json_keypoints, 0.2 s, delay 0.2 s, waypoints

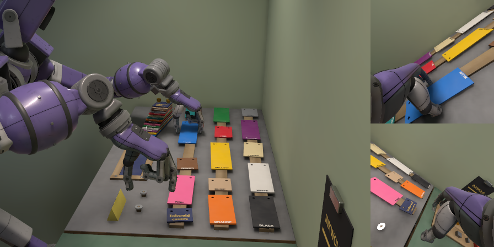R 427 -377 123, 0 0 -100, 98 -21 0, 48, tips 15 4 125, 15 90 126, 6 44 74, -10 40 66. L 590 180 18, 2 0 -100, -98 20 -2, 37, tips 15 -10 125, 15 -80 126, 6 -44 74, -10 -40 66. Base. Camera 387 -1182 558, 13 93 -35, 99 -14 0
{"right": {"points": [426.8, -377.1, 243.0, 394.0, -369.6, 122.9, 460.6, -384.0, 123.1], "thumb": [15.4, 3.9, 124.5], "index": [15.1, 90.3, 125.5], "middle": [5.8, 43.9, 74.1], "ring": [-10.3, 40.3, 66.2]}, "left": {"points": [587.8, 180.2, 138.1, 561.7, 185.4, 17.6, 617.7, 174.0, 18.6], "thumb": [15.4, -10.0, 124.6], "index": [15.3, -80.3, 125.6], "middle": [5.9, -43.9, 73.8], "ring": [-9.7, -40.5, 66.0]}, "base": [0.0, 0.0, 0.000]}

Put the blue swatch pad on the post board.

{"right": {"points": [426.6, -376.7, 242.9, 393.4, -369.8, 122.8, 460.6, -383.3, 123.1], "thumb": [15.2, 3.3, 124.4], "index": [14.3, 90.9, 125.5], "middle": [5.8, 43.9, 73.9], "ring": [-10.3, 40.3, 66.1]}, "left": {"points": [570.0, 162.6, 185.9, 551.7, 166.1, 65.6, 591.7, 158.1, 66.3], "thumb": [15.9, -22.6, 123.6], "index": [16.3, -68.3, 124.6], "middle": [5.9, -43.9, 70.8], "ring": [-9.7, -40.5, 63.0]}, "base": [-0.4, -0.4, 0.000]}
